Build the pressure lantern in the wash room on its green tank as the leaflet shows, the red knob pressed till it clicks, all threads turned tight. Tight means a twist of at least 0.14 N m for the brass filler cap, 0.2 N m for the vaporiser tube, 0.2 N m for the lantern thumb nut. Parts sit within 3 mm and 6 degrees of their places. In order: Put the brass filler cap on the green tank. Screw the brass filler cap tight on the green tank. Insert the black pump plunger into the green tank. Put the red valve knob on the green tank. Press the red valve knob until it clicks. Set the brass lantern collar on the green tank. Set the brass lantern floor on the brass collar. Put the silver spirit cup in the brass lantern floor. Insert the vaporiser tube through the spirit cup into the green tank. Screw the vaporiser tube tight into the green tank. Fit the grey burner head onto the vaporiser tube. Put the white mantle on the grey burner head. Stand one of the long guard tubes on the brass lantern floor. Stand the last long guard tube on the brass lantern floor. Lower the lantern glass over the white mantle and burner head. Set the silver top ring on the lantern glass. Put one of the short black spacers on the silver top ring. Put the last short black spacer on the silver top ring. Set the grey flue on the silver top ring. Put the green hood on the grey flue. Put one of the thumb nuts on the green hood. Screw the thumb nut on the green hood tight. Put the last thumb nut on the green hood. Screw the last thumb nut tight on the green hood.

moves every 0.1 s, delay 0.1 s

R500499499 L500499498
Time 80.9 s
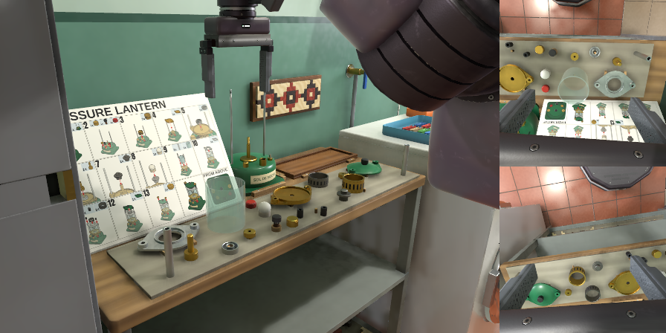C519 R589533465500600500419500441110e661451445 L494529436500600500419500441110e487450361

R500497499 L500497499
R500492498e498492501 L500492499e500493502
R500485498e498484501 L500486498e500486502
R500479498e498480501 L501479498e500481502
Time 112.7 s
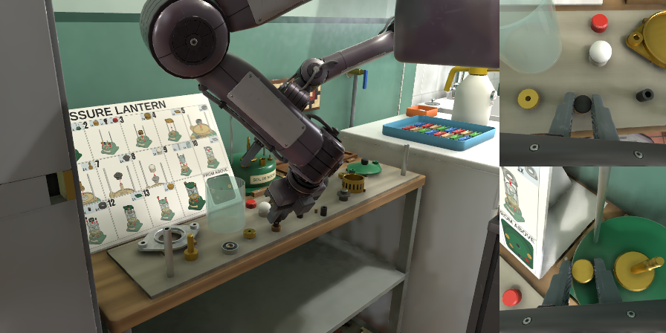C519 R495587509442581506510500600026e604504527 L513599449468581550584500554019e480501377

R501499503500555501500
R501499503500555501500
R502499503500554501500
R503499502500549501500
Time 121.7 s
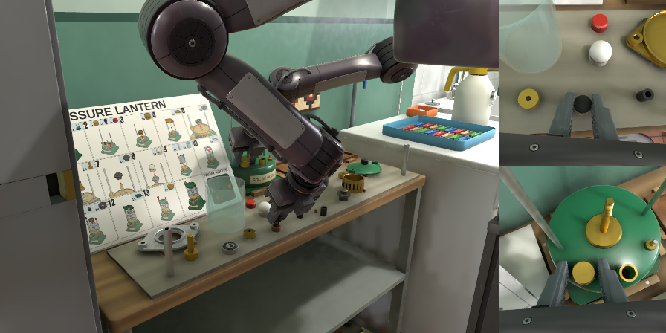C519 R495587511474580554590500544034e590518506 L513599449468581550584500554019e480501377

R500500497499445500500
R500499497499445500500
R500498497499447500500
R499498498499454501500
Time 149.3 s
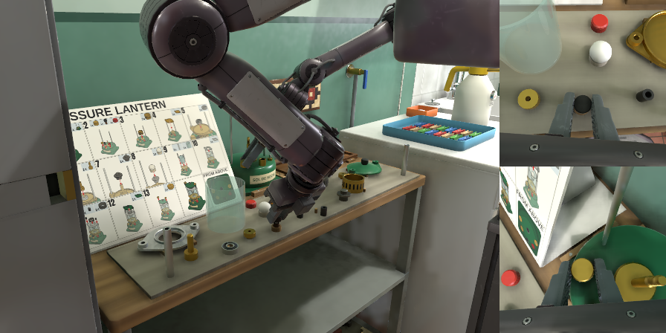C519 R495588509442581491485500599027e602497530 L513599449468581550584500554019e480501377

R500499502500536500500
R501499503500547500500
R502499503500552500500
R502499504500553501500
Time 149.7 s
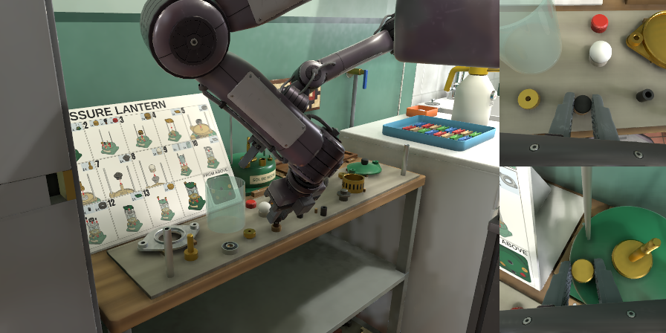C519 R495588509445581520533499594026e600504526 L513599449468581550584500554019e480501377

R502499504500553501500
R503499503499553500500
R505499501499547501500
R505499499500537501510
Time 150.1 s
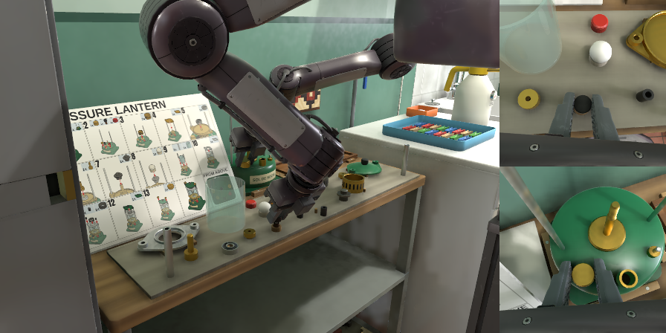C519 R495588511481581556594499533026e588517505 L513599449468581550584500554019e480501377

R504499498500525500508
R503500499500513500500
hold
R502499500
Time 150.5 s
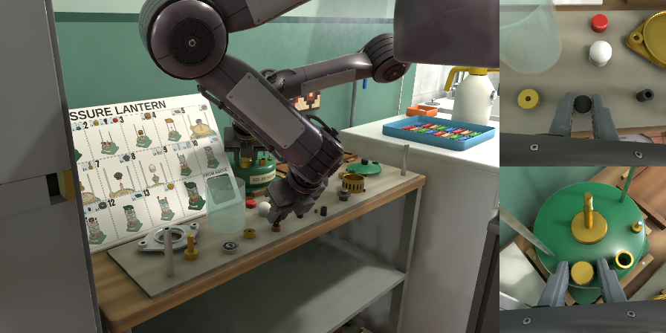C519 R496588511498580559600500504034e581517494 L513599449468581550584500554019e480501377

hold
hold
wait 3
R500499500500487500500
R499498500500472500500e522504528
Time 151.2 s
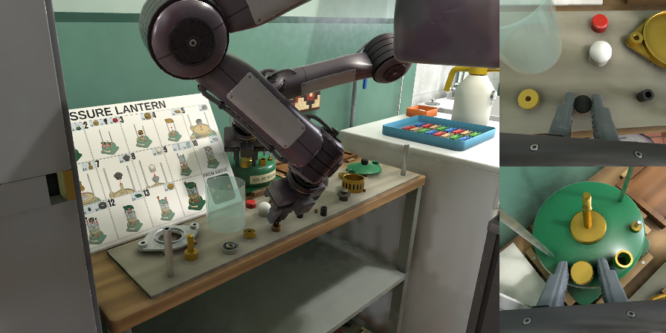C519 R496588511498581559600500504034e580517494 L513599449468581550584500554019e480501377

R500499501500460500500
R499499500500452500500
R500500498500449500500
R500500497499448500500
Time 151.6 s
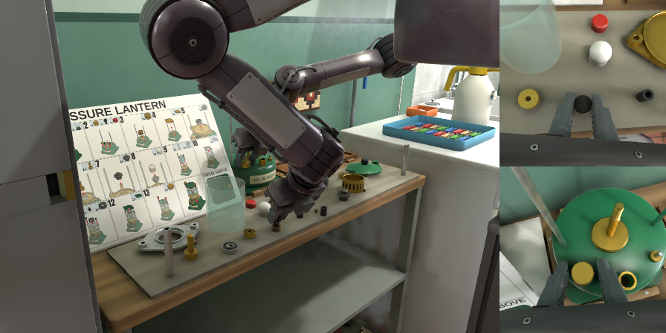C519 R495587511466580549582499557034e592515511 L513599449468581550584500554019e480501377

R501500497499448500500e521467537
R501499497499449500500
R500499497499456500500
R500498499500466501481
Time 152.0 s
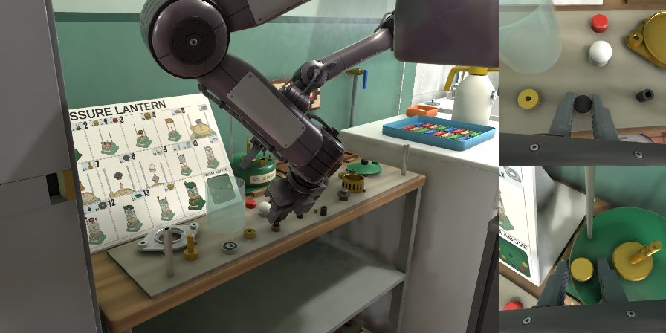C519 R495588509442581511517500598034e601501528 L513599449468581550584500554019e480501377

R500498500500480501500
R501499500500495500500
R501499500500511500500
R501499502500526500500
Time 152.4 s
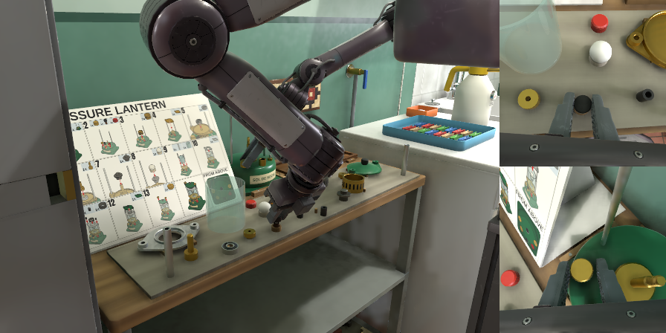C519 R495588509442581491485499599031e601496530 L513599449468581550584500554019e480501377

R501499502500540500500
R501499503500550500500
R501499504499553500500
R501499504499554501500
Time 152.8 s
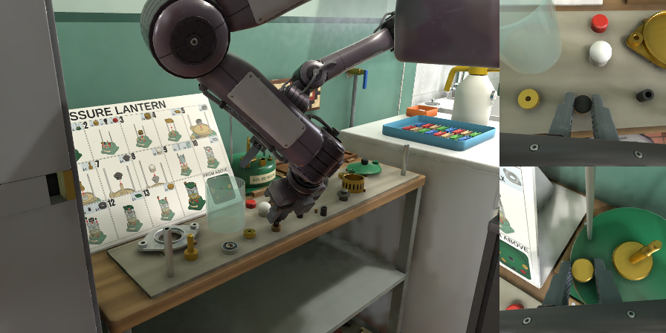C519 R495588509446581524538499592026e599504525 L513599449468581550584500554019e480501377

R502499504500553501500
R504499502500552500500
R505499500500545500500
R505500498500534500510
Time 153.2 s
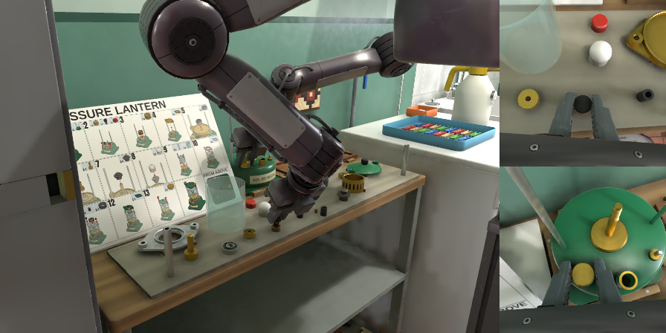C519 R495588511479581555593499537026e587517504 L513599449468581550584500554019e480501377

R504500499500521501508
R503500499500507501500
R502499500500490500500
R500498500499475500500
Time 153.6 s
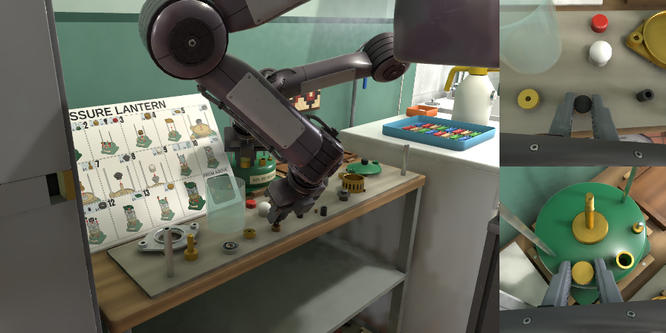C519 R496588511497580559600500506027e581517494 L513599449468581550584500554019e480501377

R498499501500462501500e526496542
R498500499500452501500
R500500498500448499500
R501499498500448499500
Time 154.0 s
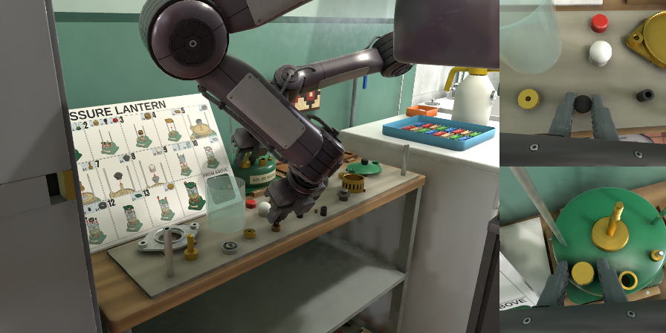C519 R495588511471580552587500549034e591514512 L513599449468581550584500554019e480501377

R500500497499448500500e521466536
R500499497499449500500
R500498497499456501500
R500498499499466501481
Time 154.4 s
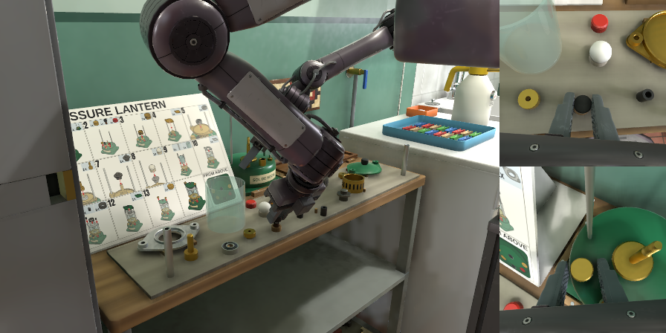C519 R495588509442581511518499598034e600500528 L513599449468581550584500554019e480501377

R500498499500480500500
R500498500500494500500
R500499500500513500500
R501499502500531500500
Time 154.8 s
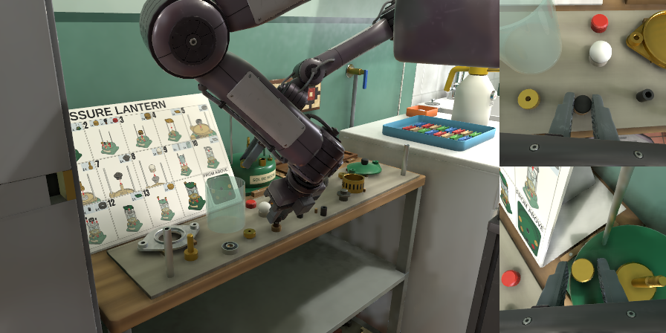C519 R495588509442581491485500599034e600495530 L513599449468581550584500554019e480501377

R501499503501545500500
R502500503500552500500
R502499504500555501500
R502499504500555501500
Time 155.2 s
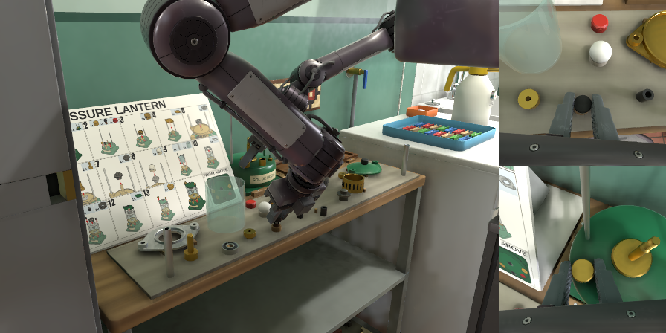C519 R495588510448581526544499590026e597504524 L513599449468581550584500554019e480501377

R503499503500549500500
R504499501500540500500
R505500499500525501500
R504500499500511501500
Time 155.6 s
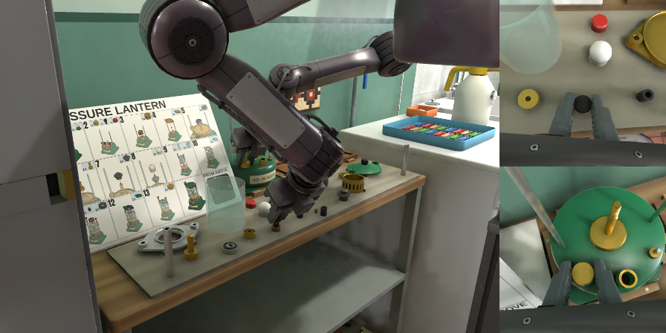C519 R495588511478581555592499538026e587516504 L513599449468581550584500554019e480501377

hold
hold
R503499500500509500500
R503500500500515500500
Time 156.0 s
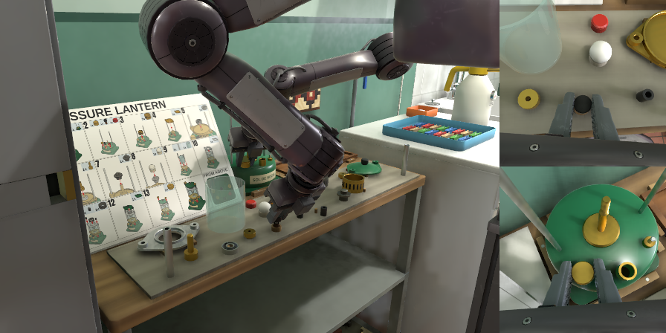C519 R495588511482580557595500530025e585517502 L513599449468581550584500554019e480501377

R503500500500511500500
hold
hold
hold
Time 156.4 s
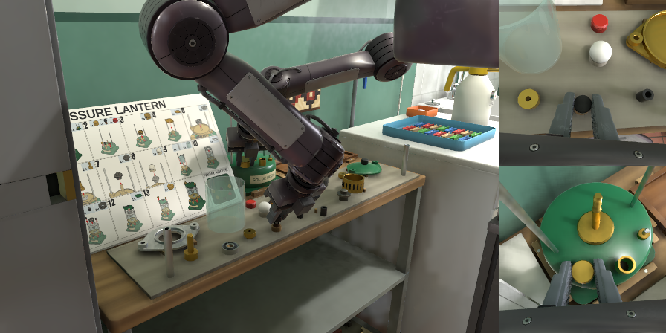C519 R496588510489580559598500518025e583517498 L513599449468581550584500554019e480501377

Re490492497
Re484485497
Re483483496
R502500500e483483495
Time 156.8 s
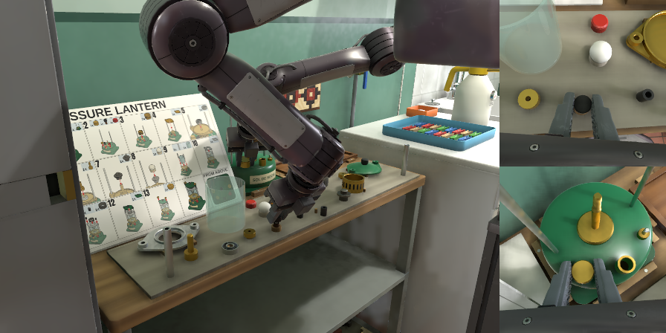C519 R496588510489580558598500518025e580514498 L513599449468581550584500554019e480501377

Re483482493
Re484482492
Re488487493
hold
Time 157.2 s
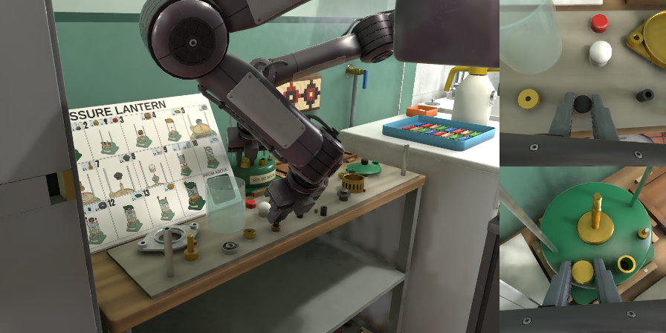C519 R496588510489580559598500518025e573506496 L513599449468581550584500554019e480501377

hold
hold
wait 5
R503500500499501500511
hold
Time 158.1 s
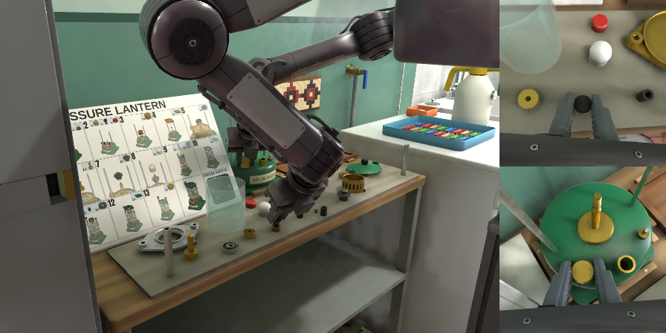C519 R496588510490580559598500518025e572505496 L513599449468581550584500554019e480501377

hold
R502499500500501500500
hold
hold
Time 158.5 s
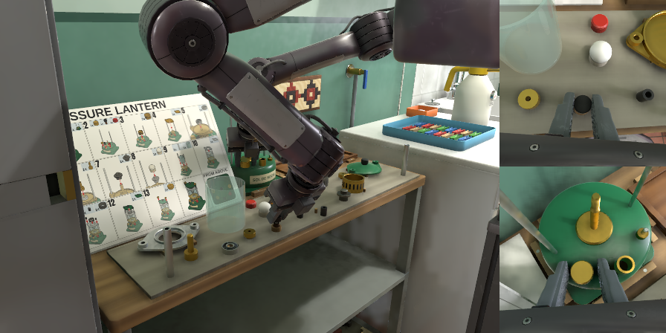C519 R496588511490581558599500517036e572505496 L513599449468581550584500554019e480501377

hold
hold
R502499500
hold
R502496498
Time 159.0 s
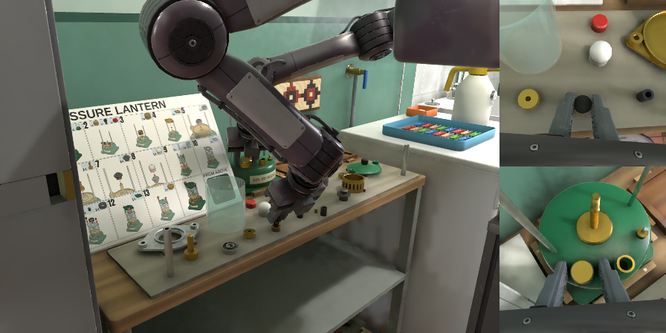C519 R496588511490581558599500517036e572505496 L513599449468581550584500554019e480501377

R503489493
R507485485e503505500
R514484476500499500500e510516498
R515487476500498500500e514523496
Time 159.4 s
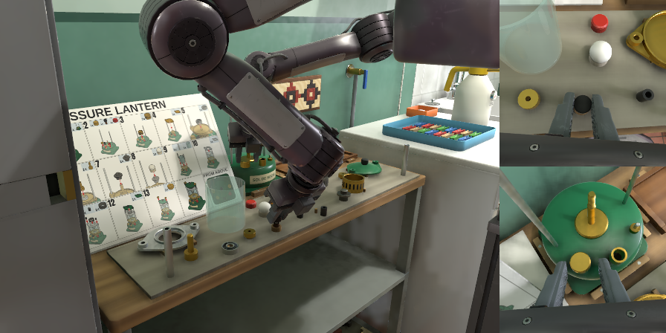C519 R498583506490581558599500517036e573506496 L513599449468581550584500554019e480501377

R508493489e514521496
R503498498e513517497
Re513514499
Re513512500
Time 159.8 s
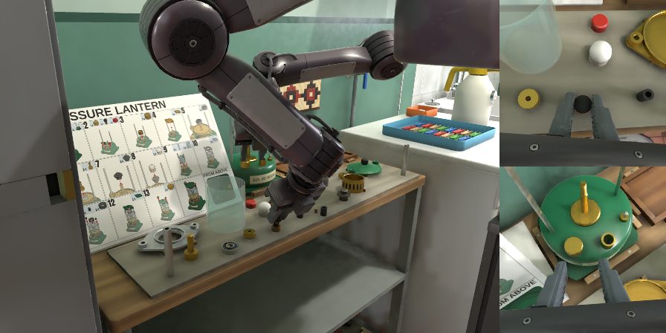C519 R500581501489581558598500518036e580516495 L513599449468581550584500554019e480501377

Re512511501
Re511509501
Re510508501
Re509506501
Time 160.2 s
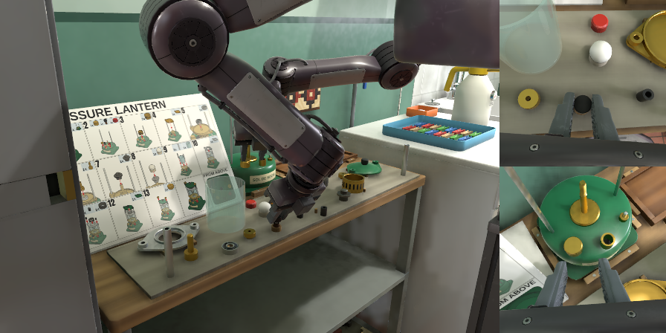C519 R501581501490581558598500518036e586521495 L513599449468581550584500554019e480501377

Re508505501
R507500498500499500536e512507503
R528501491500497500500e528515507
R550504486500495500500e544521512 L501498500
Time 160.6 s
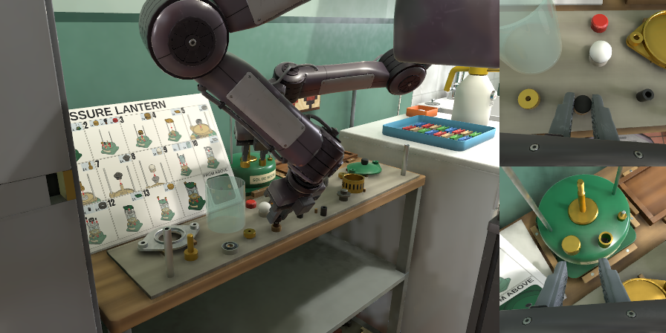C519 R503581500489581558598499519036e591525496 L513599449469581550584500554019e480501377

R561506493500494501500 L502491500e501498492
R563508503500494500500 L502482502e501494485
R564509507500494500500 L501474505
R564509506500494500500 L500470513
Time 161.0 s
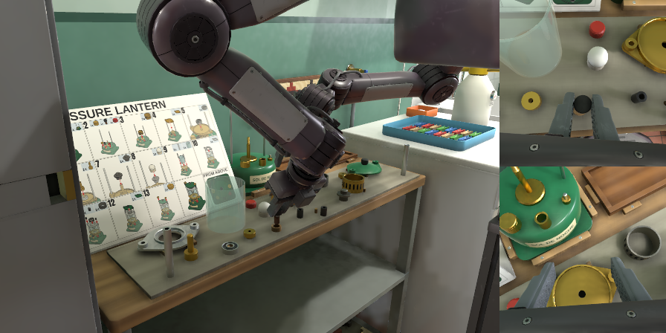C519 R529584498483581556596500528072e614532504 L513593450468581550584500554019e480500374

R564509507500495499500 L500476532500501500500
R563509507500495499500 L501484549500502500500
R560508507500495500500 L501487558
R553508507500495500500 L500487559500501500500
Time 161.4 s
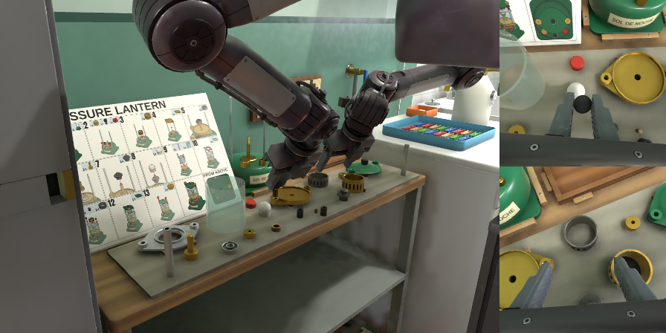C519 R557588501479581555593500537072e637525516 L513584467469581550585500552019e479498376

R540506505 L500487558500502500500
R525504503500498499500 L499487557
R512502501 L499487555
L500489548499501500500
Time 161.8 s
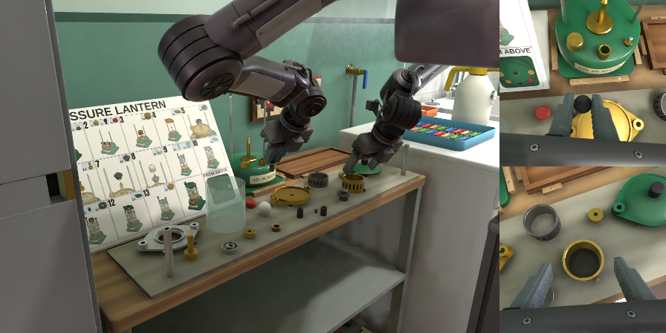C519 R571590502476581553591500541072e641510529 L512579490470580551586500551019e483510390

L501491534
R501500499 L501494520500501500500
L500497508
L500498501
